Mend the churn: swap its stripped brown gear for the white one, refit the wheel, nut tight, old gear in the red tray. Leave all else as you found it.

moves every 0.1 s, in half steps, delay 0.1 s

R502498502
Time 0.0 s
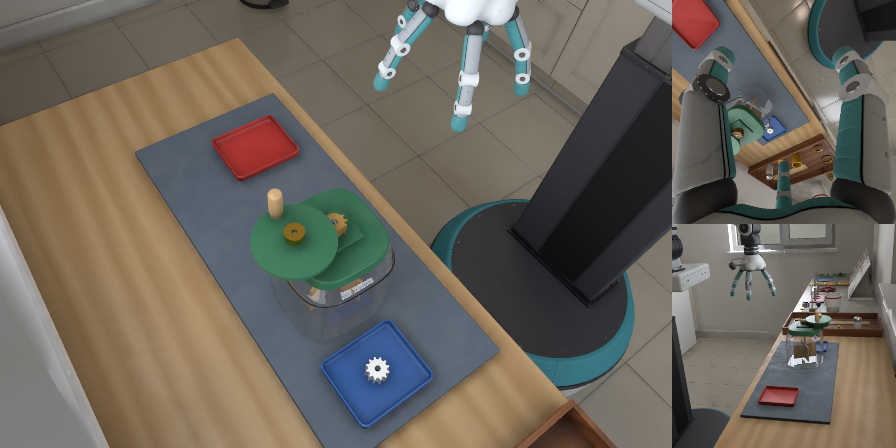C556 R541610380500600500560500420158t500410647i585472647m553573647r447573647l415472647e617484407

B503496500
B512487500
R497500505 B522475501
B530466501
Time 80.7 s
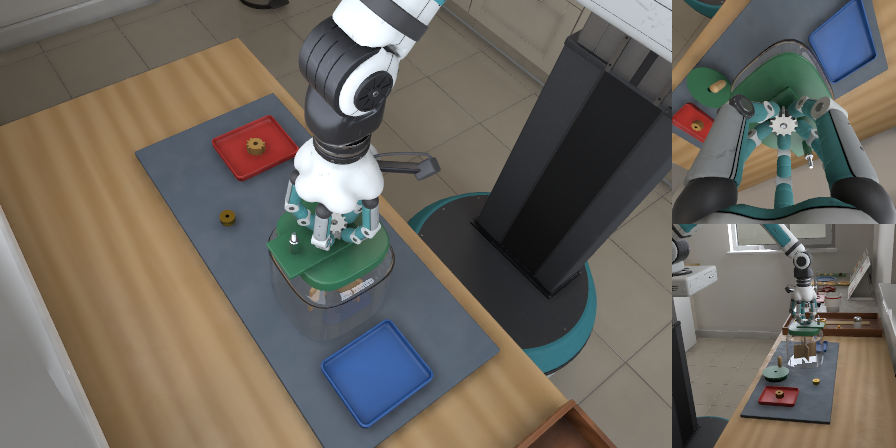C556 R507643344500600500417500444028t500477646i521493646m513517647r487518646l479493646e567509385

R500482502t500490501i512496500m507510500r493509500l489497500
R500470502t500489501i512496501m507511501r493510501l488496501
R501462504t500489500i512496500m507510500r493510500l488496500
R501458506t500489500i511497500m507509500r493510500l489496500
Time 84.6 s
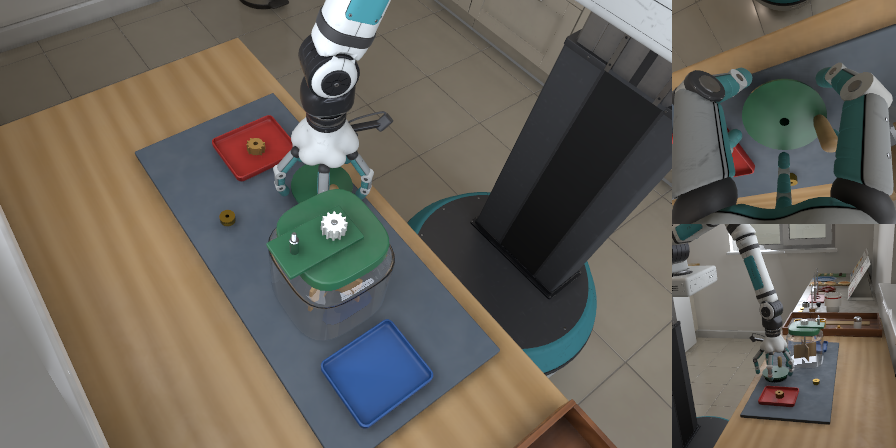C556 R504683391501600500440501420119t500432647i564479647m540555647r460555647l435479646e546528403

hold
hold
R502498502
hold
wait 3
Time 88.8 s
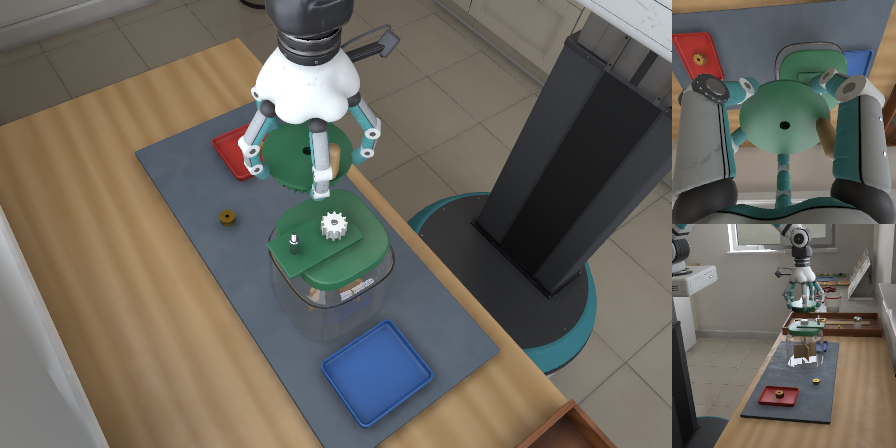C556 R497622352500600501463501407100t500443646i556481647m535548646r466546646l447482646e571501393

R492514432498494500500
R494520456498496500500
R497526482
R500520498
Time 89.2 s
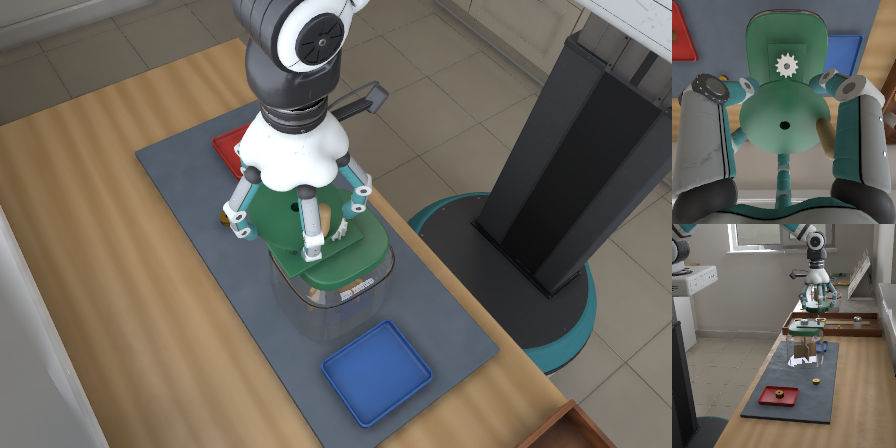C556 R495626336500600501467501406100t500443646i556481647m535548646r466546646l447482646e567510385

hold
hold
hold
hold
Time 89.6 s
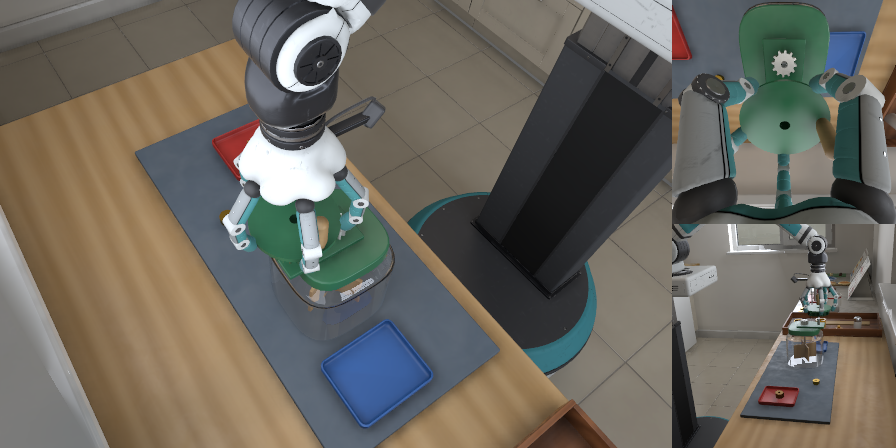C556 R495629335500600500467500406100t500443646i556481647m535548646r466546646l447482646e566511384

R501498504
R501502504
R500504502
R498506502
R498506502
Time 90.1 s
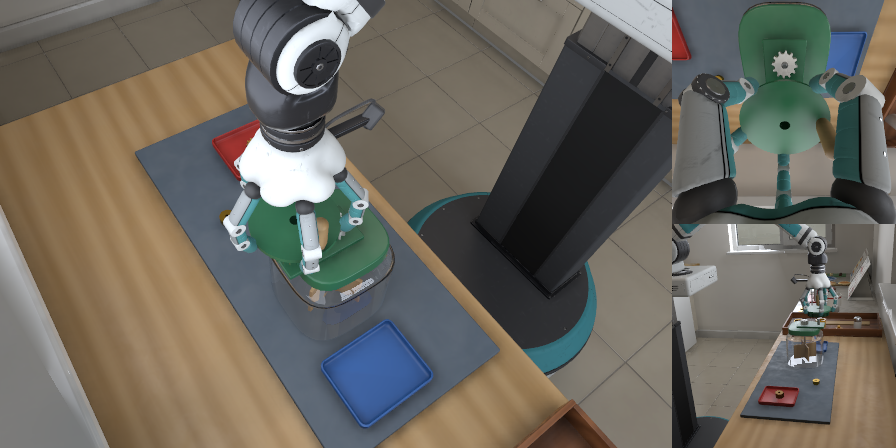C556 R495630335500600500467500406100t500443646i556481647m535548646r466546646l447482646e565512384

R498506502
R500506502
R501506504i459518486m477465488
R503506504
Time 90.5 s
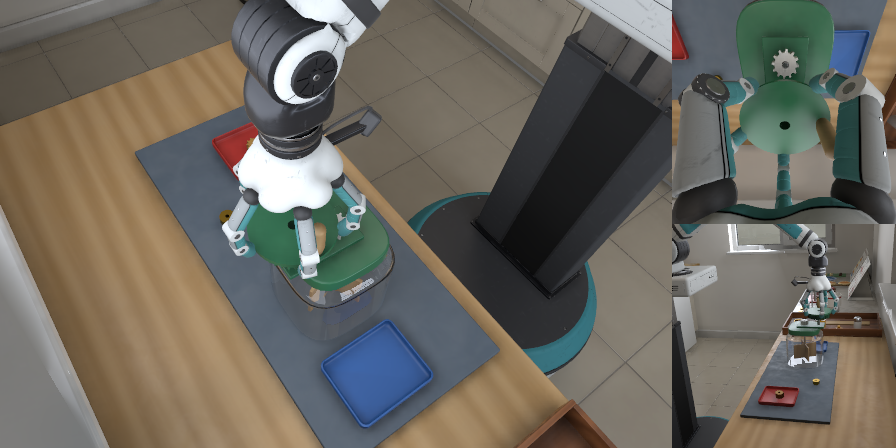C556 R494633335500600500467500406100t500443646i556481647m535548646r466546646l447482646e565513384

R503506504
R502508502
R500508502
R500506502
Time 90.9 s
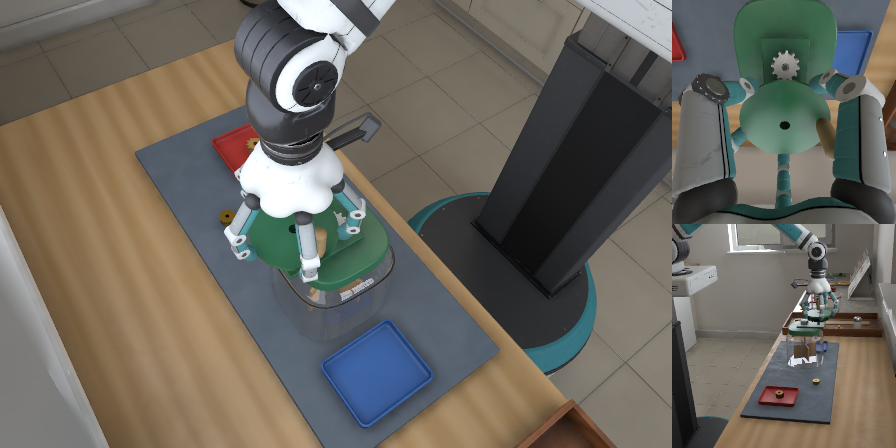C556 R495635335500600500467500406100t500443646i556481646m535548646r466546646l447482646e564514383

R500504502
R501506504
R501506504
R500506502
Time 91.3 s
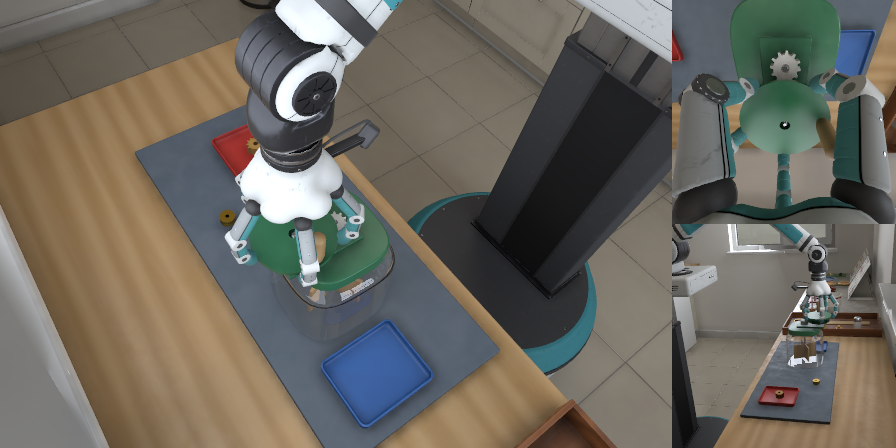C556 R494638335500600500467500406100t500443646i556481646m535548646r466546646l447482646e563516383

R500506502
R500508502
R500508502
R500504502
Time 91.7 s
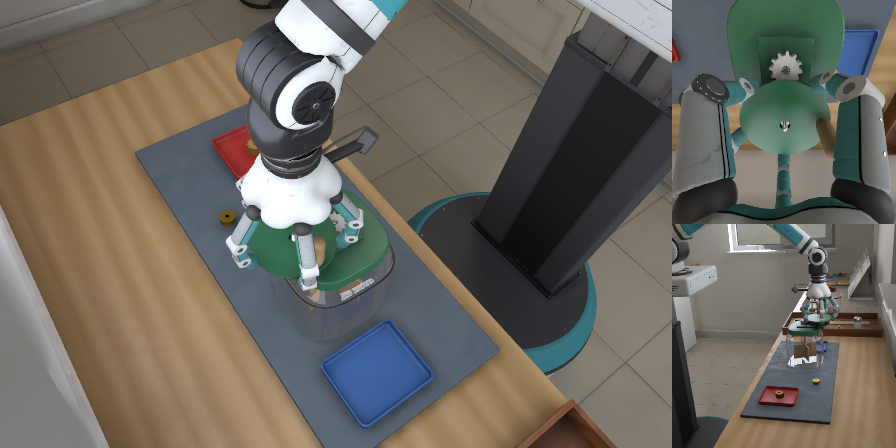C556 R494640335500600500467500406100t500443646i556481646m535548646r466546646l447482646e562517382

R500500502
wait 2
R500500502t500513498i478510496m488481497r514483496l521508496
Rt500501500i500500501m500500501r500500501l500500501
Rt500499500i501500500m500501500r500501500l499500500
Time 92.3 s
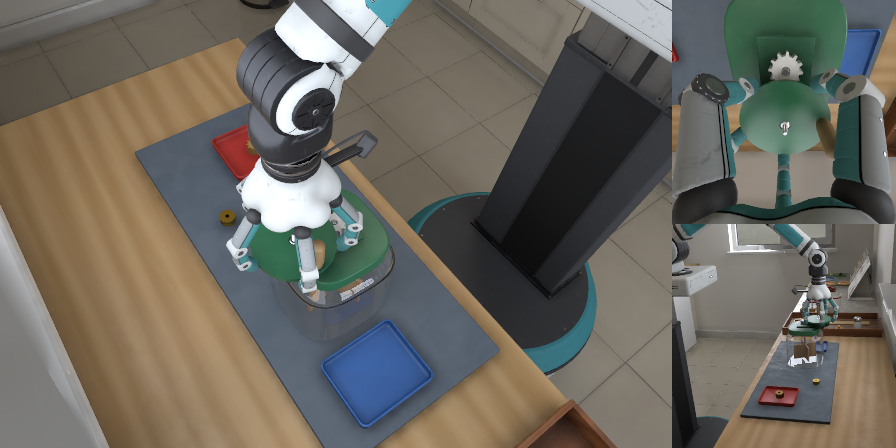C556 R494641335500600500467500406101t500442646i557481647m536548647r466547647l446482647e562518382

Rr499500500
Rt500499500m500500499r500500499
R503500504i500501500l499500500
Rt500495500i504499500m502503500r497504500l496499500
Rt500492500i508498500m505507500r495508500l490497500
Rt500491500i510497500m506510500r493510500l489497500
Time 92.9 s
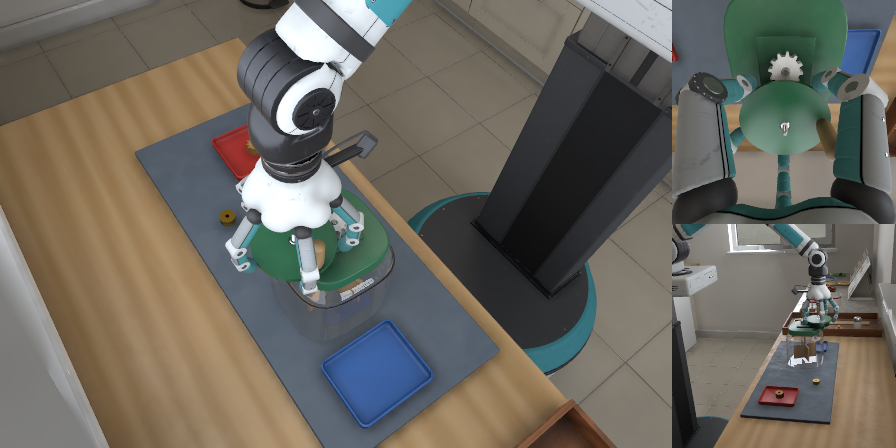C556 R494641335500600500467500406109t500438646i560480647m538551646r463550646l442481647e562518382

Ri506499500m504506500r496506500l492498500
Ri502500500m501501500
R500498502m499499500l499500500
hold
Rm499499500
hold
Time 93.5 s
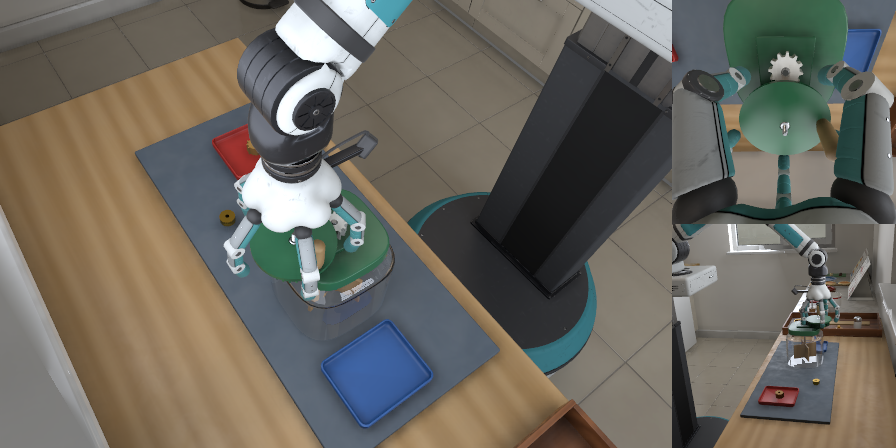C556 R494642335500600500467500406124t500430646i567478647m541557646r458557646l433478647e562518382

hold
R500480502t500503500i497501500m498497500r502497500l503501500
R500464502t500507500i494502500m496494500r505494500l506502500
R503452504t500510500i491503500m494492500r506492500l509503500
R503448504t500509500i489504500m493491500r507491500l511504500
